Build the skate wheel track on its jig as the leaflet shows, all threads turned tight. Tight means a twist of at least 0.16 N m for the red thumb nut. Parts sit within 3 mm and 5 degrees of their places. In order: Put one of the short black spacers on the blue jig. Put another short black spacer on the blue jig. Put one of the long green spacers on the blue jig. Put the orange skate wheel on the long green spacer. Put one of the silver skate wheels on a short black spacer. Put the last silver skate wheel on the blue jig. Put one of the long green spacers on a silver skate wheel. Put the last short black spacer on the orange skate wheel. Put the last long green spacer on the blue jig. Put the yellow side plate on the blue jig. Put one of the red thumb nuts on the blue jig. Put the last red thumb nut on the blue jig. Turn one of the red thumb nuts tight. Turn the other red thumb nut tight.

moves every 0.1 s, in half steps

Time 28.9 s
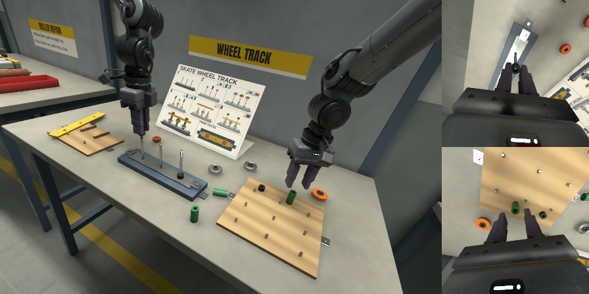C529 R565584357500600500400500497038e570460306 L450572386500600500523500597019e404459425

R500516500 L500552500
R498532500 L500564500e499550484
R498542500 L500568500500500500500e492560479
R500542500500500500490 L500562500e494552479
R500532500 L500546500e495538485
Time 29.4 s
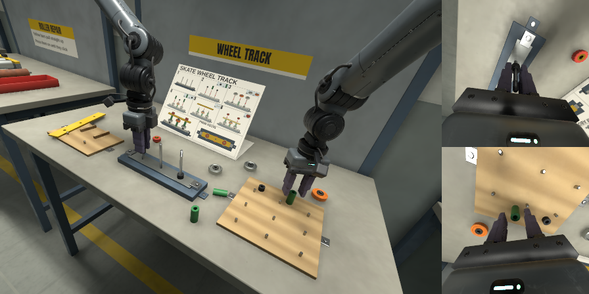C529 R565592357500600500400500498038e568465309 L450589385500600500524500597019e403472420

R500522500 L500530500e494528489
R500512500 L500514500e495514495
Le498504498
hold
hold
hold
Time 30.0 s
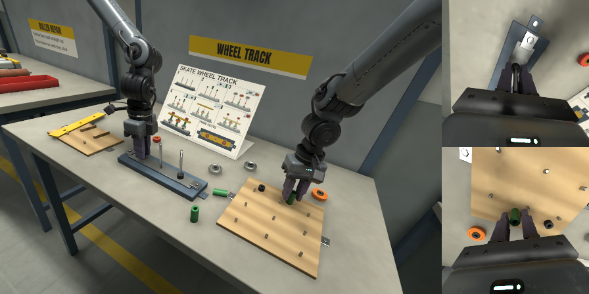C529 R565595357500600500400500497028e567467310 L450594385500600500524500597019e402476419

hold
R500500500500500500472 L500500500500500500513
hold
hold
hold
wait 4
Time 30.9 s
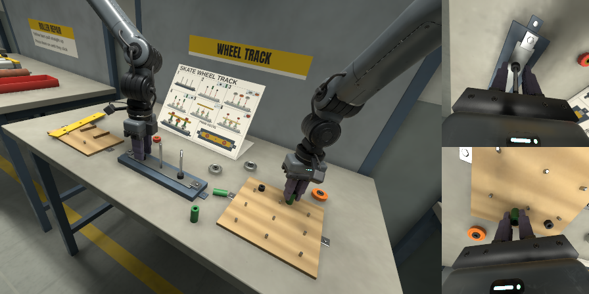C529 R565595357500600500400500497018e567467310 L450594385500600500524500597032e402476419

R500486500 L496488503500500500524
R500464500 L489466508
R484446503 L472464522500508500500
R457440511 L446480537500520500500e444476525
R427448514 L431496544500530502500e427486523
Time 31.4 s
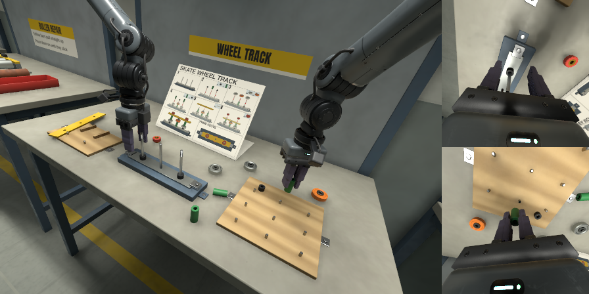C529 R558583358500600500400500498018e570462306 L441587391500600500534500594056e395471423

R410462518 L431502544500534502500e424496515
R402472520 L439502541500536500500e427492512
R400476520 L441500540500536500500e428492508
R398476520 L441500540500536500500e429492504
R398476518 L441502540500538500500e429494500
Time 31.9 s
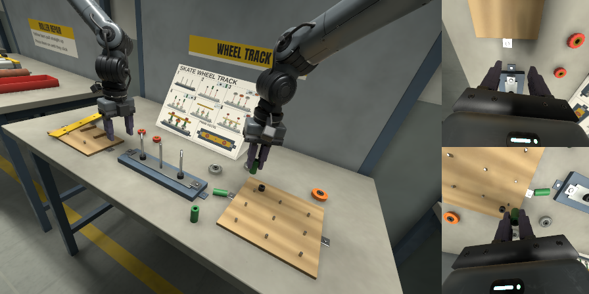C529 R531575364500600500400500498018e568463314 L424588403500600500564500577056e375469426

R400476520 L441502540500538500500e434490499
R400476520 L440504538500536500500e443486499
R400476520e469514569 L441502540500536500500e440488494
R400476520e463514573 L441500540500536500500e439490490
R400474520e456516574 L441502540500536500500e440492487
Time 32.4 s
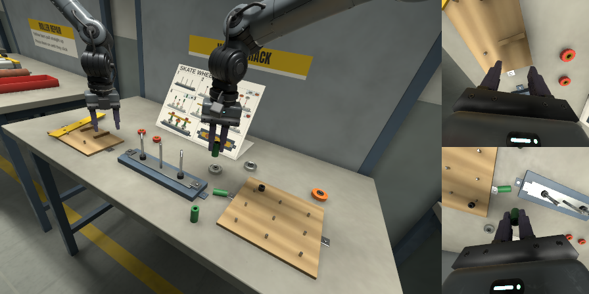C529 R503569369500600500400500498018e560467331 L408588414500600500586501551056e357466425

R400476520e450516575 L441502540500536500500e447488488
R400476520 L438502539500536500500e451488487
R398474520e435502582 L441502540500538500500e452490485
R400478520e428486588 L440502538500538500500e459488488
R406486519e421476587 L441502540500536500500e465486489
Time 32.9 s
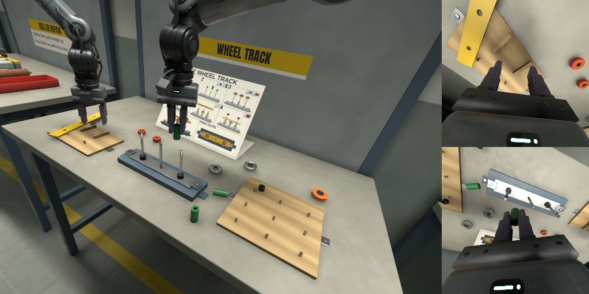C529 R476562375500600500400500497018e544468353 L391589425499600499598501518056e344462421

R424500515e431488563 L441502542500536500500e462492485
R451512510e455506531 L441500540500536500500e464492485
R476516503 L438502539500536500500
L437502543502534500500e471492485
L441500540502526500500e473496485
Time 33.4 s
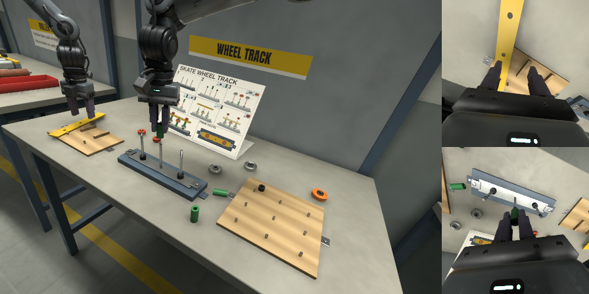C529 R466564377500600500400500498018e533468362 L374589436499600500599501485056e335460417

R500500500 L455502529500512500500e482498489
L473502518500504500500e491500494
L489500508
L498500502
hold
hold
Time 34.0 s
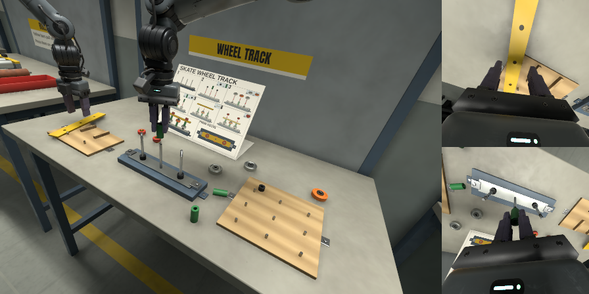C529 R466564377500600500400500498018e533468362 L369590440499600500598501481056e332459416

R500512500
R502524500
R500526500
R500520502
R500522502
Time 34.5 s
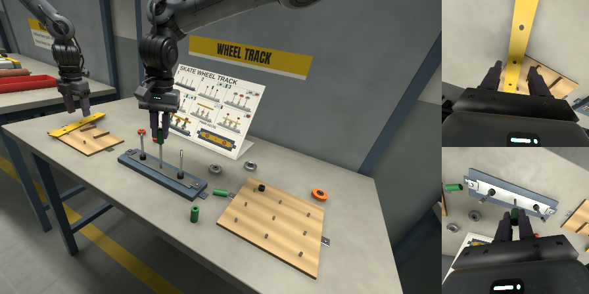C529 R466569377500600500400500497018e532471361 L369589439499600500598501481056e332459416

R500528500
R500544500
R500562500
R500570498e482532493
R500566500e483526495
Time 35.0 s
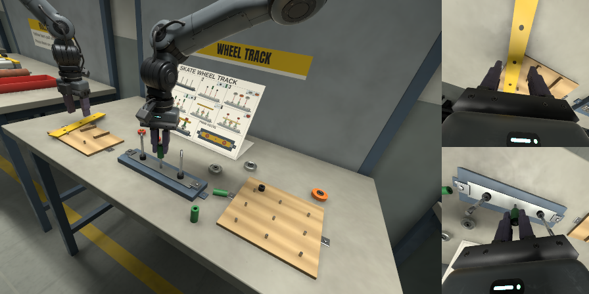C529 R466583376500600500400500497018e529478359 L369590439499600500598501481056e332459416

R500548500
R500532500
R500516500
R500504500
hold
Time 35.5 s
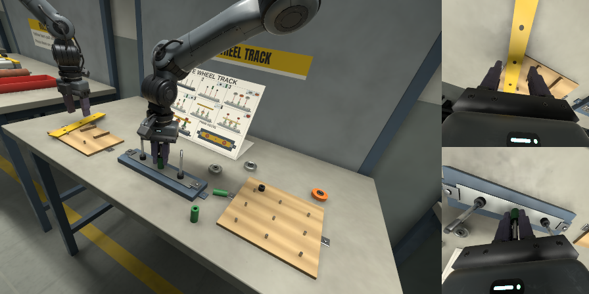C529 R466591377500600500400500497018e526482358 L369589439499600500598501482056e332459416

hold
R500500500500500500514
hold
hold
hold
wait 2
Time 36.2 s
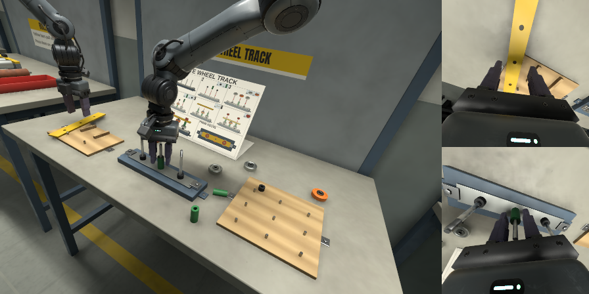C529 R466591377500600500400500497032e527482358 L369589439499600500598501481056e332459416

R500486500500500500534
R500464500
R502438502
R506414501e527454511
R526410499e540446504
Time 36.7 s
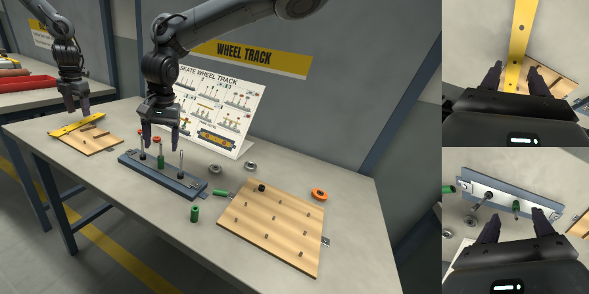C529 R467575377500600501400500497066e531475359 L369589439499600500598501482056e332459416

R556424497e555446489
R582454494
R596488493
R603512494
R603520494
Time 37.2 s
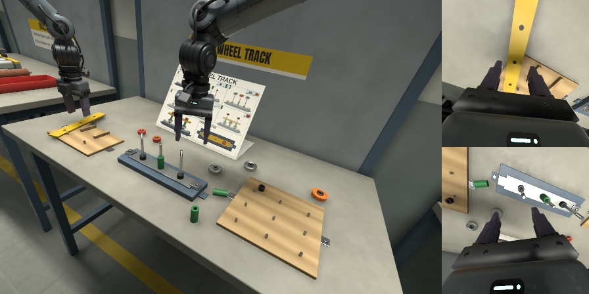C529 R492569375500600500400500497066e549465349 L369589439499600500598501482056e332459416

R603522494e552482443
R603522494e546480444
R605522495e542484443
R605522495e536486446
R603522494e529488451
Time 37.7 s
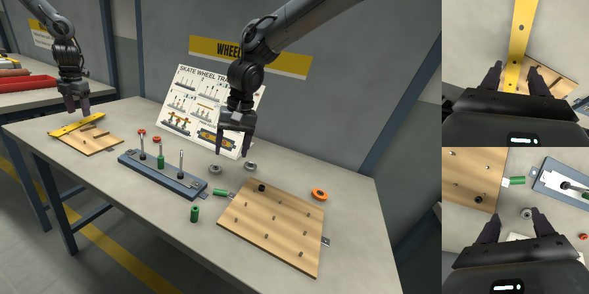C529 R520575374500600500400500497066e561461333 L369590439499600500598501481056e332459416

R603522496e524490456
R603522496e519492462
R603522494e516492466
R603522494
R603522494
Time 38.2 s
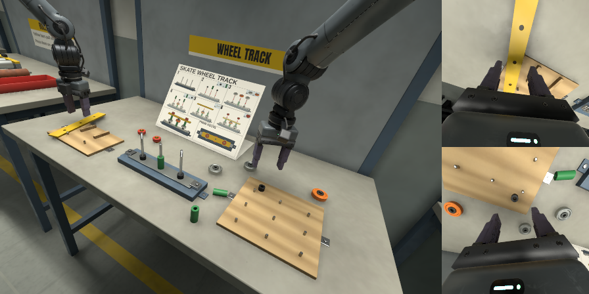C529 R549581372500600500400500497066e566459323 L369590439499600500598501482056e332459416

R603522494
R603522494
R603522494e497506505
R603522494
R602520498
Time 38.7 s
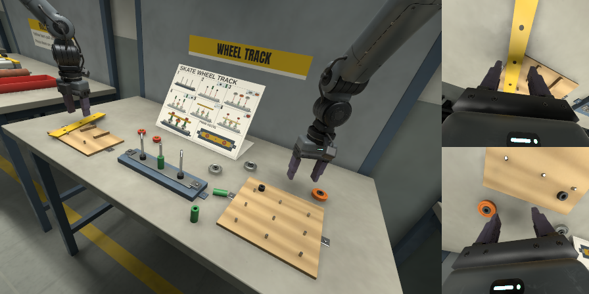C529 R577588371500600500400500497066e566461322 L369589440499600500598501482056e332459416

R597520495
R578516495
R556512497
R533508500
R513502502
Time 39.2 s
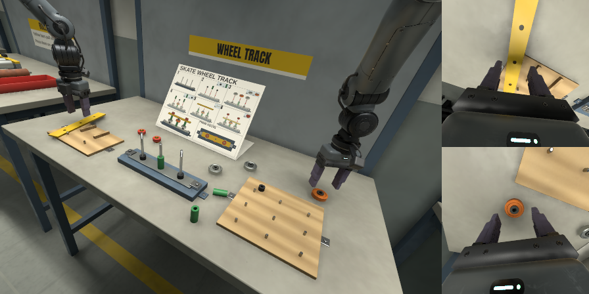C529 R594591370500600500400500497066e562467327 L369589439499600500598501481056e332459416

hold
hold
R500516498
R500530500
R498540500
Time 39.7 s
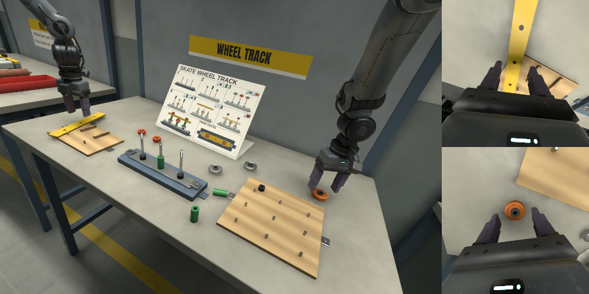C529 R594595370500600500400500498066e560470328 L369589439499600500598501482056e332459416

R500538500500500500488
R500530500
R502520500
R502510500
R500504500
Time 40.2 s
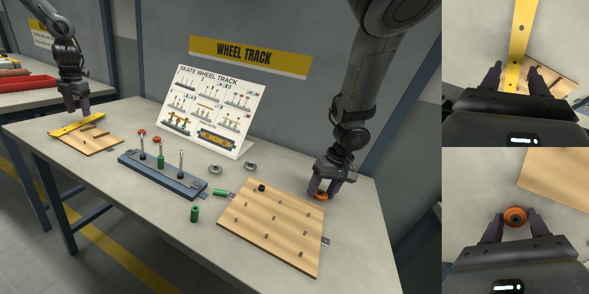C529 R594601370500600500400500497054e554478332 L369589440499600500598501481056e332459416

hold
R500500500500500500460
R500500500500500500460
R500500500500500500490
R500500500500500500490
R500496500500500500490
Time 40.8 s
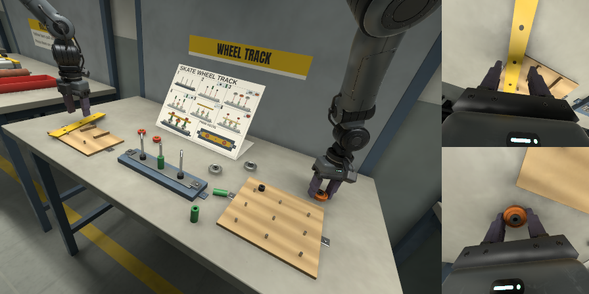C529 R594601370500600500400500497046e554478332 L369589439499600500598501481056e332459416

R498476500
R492452500
R468440502e552426463
R433440503e546426464
R407456504e530450467
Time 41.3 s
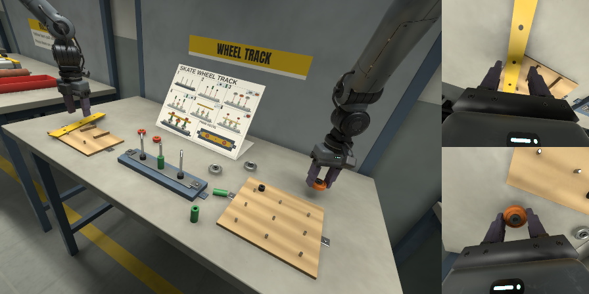C529 R586589370501600500400501498046e564464325 L369590439499600500598501481056e332459416

R397470504e518472476
R393478505e510484488
R393478507e505488495
R393480505e501494504
R393480507e496498513
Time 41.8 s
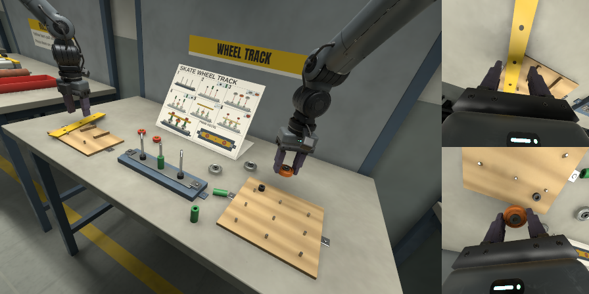C529 R557582371500600500400500498046e567459321 L369589440499600500598501481056e332459416

R395478507e493500518
R395478507e491502524
R395478505
R395478507
R397478506
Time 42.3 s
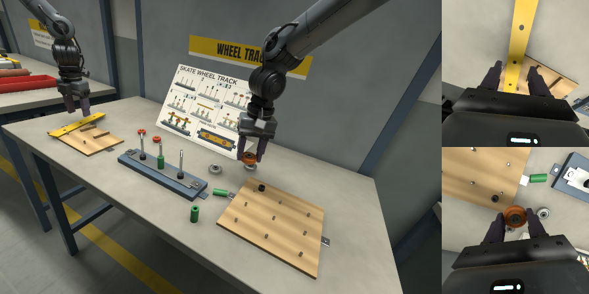C529 R531577373500600500400500498046e564460328 L369590439499600500598501481056e332459416

R395478505e473512548
R395478505e467508558
R395480507
R395480507
R395478505
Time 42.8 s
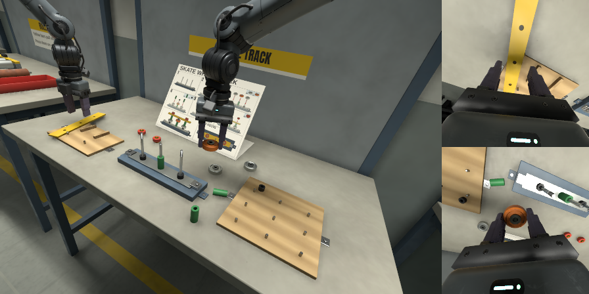C529 R499570375500600500400500497046e555464343 L369589440499600500598501482056e332459416

R395478505
R395480507e434512566
R399486506
R407492506
R433506503
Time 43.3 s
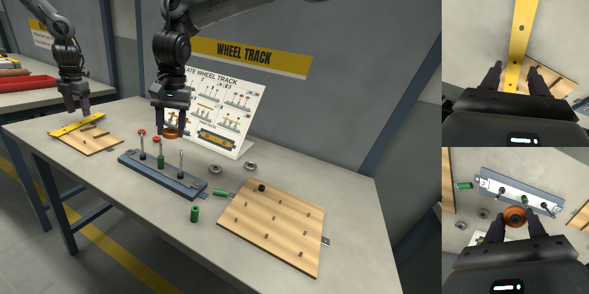C529 R471566376500600500400500497046e537468359 L369589440499600500598501482056e332459416

R462518502
R486514501
hold
hold
hold
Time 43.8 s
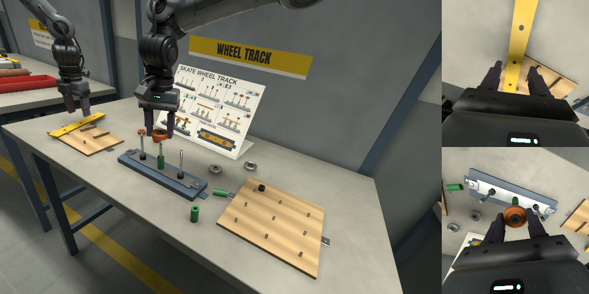C529 R466568376500600500400500497046e532471361 L369589440499600500598501481056e332459416

R500512500
R500524500
R500524500
R502518502
R500518502
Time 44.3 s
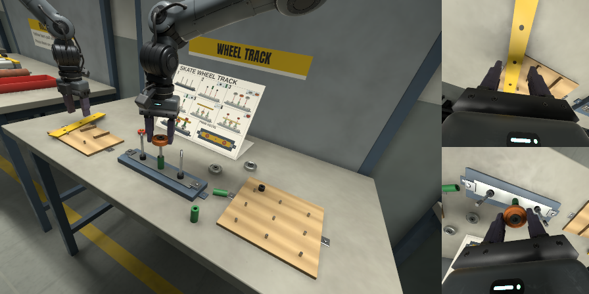C529 R466573377500600500400500498046e531473360 L369589440499600500598501481056e332459416

R500522500
R500536498e489512498
R500548500
R500540500
R500528500
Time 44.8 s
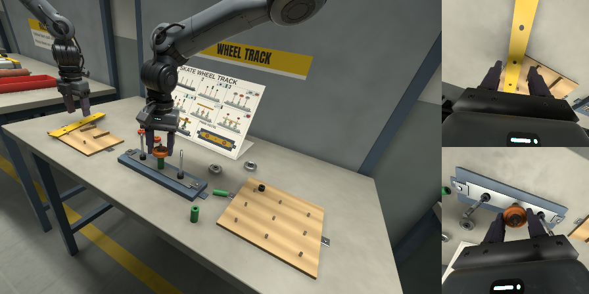C529 R466583377500600500400500497046e529478359 L369590439499600500598501481056e332459416

R500514500
hold
hold
R500500500500500500514
hold
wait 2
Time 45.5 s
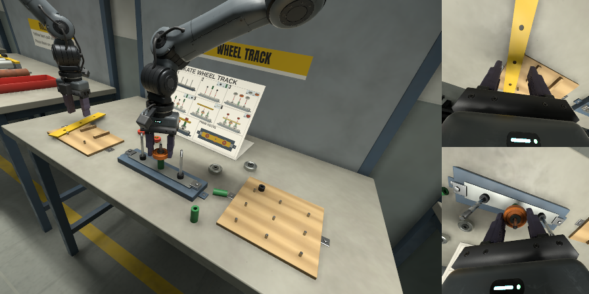C529 R466585377500600500400500497046e529479358 L369589439499600500598501481056e332459416

hold
hold
R500496500500500500506
R500476500
R504456501
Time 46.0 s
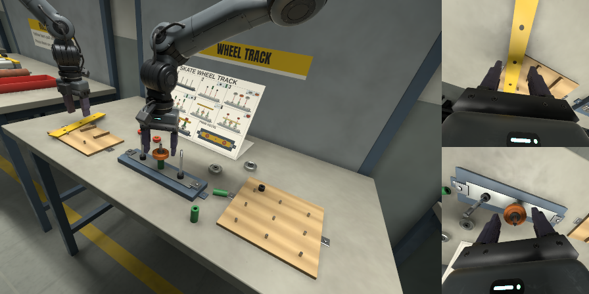C529 R466582377500600500400500497066e529478359 L369589439499600500598501482056e332459416

R519436504
R536430509e539450502
R565460518
R584500522
R590528523
